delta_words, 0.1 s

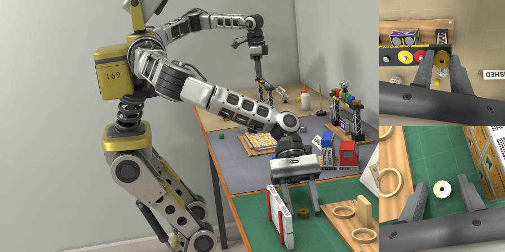R 184 525 986, 1 73 -68, -100 0 -1, 47. L 228 405 1947, 0 100 0, 18 0 98, 24. Base. Camera 542, -4 29 96, 99 14 0

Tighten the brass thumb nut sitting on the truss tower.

R right 0 L open 15 B500500500
